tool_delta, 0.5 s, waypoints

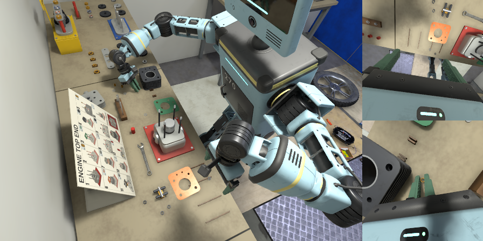R -175 902 865, 44 88 -18, -37 -1 -93, 10. L 166 631 262, 0 100 0, -40 0 92, 110. Base. Camera 920, 7 81 59, 100 -8 0

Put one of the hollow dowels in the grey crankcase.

R513500476500500500490
